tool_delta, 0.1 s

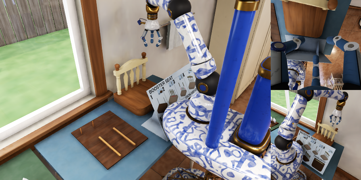R 87 482 1238, 0 100 1, 91 0 42, 60, tips 0 -38 147, 33 19 147, -33 19 146. Base. Camera 867, -2 55 83, 100 3 0

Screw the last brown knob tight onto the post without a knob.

done
